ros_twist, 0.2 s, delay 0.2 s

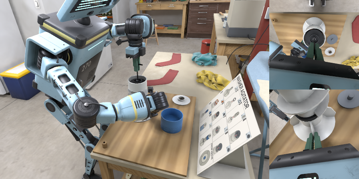R 472 -126 820, -46 48 -75, 72 69 0, 5. L 419 -69 1048, 0 0 -100, 23 97 0, 6. Camera 698 -890 1443, -29 81 -51, 95 31 -5

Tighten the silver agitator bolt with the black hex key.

right_twist: {linear: {x: 0.000, y: 0.000, z: 0.000}, angular: {x: 0.00, y: 0.00, z: 0.00}}
right_gripper: {position: 0.000}
left_twist: {linear: {x: -0.004, y: -0.002, z: 0.000}, angular: {x: 0.01, y: 0.01, z: -1.82}}
left_gripper: {position: 0.000}
